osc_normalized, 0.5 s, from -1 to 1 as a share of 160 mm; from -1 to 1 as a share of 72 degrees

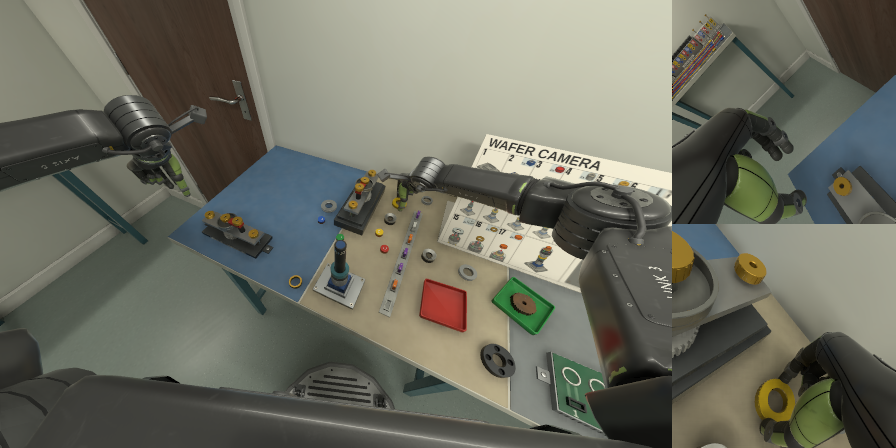R 656 -150 15, 1 0 -100, 100 1 1, 27, tips 15 15 124, 16 69 125, 6 44 67, -10 40 59, -21 40 53. L 482 439 174, 0 0 -100, -51 -86 0, 41, tips 15 -19 124, 24 -74 125, 6 -75 125, -10 -40 66, -22 -39 60. Base. Head 6 50. Camera 100 9 545, 63 6 -77, 10 -99 0

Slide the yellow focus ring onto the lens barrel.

[-0.363, 0.177, 0.361, 0.004, 0.002, 0.111, 0.75, 0.000, 0.000, 0.000, 0.000, 0.000, 0.000, 0.000, 0.007, -0.024, -0.005, 0.010, -0.012, -0.002, 0.005, -0.007, 0.000, 0.000, 0.000, 0.000, 0.000, 0.000, 0.16, 0.000, 0.000, 0.000, 0.000, 0.000, 0.000, 0.000, 0.000, 0.000, 0.000, 0.000, 0.000, 0.000, 0.000, 0.000, 0.000, 0.000, 0.000, 0.000, 0.000]
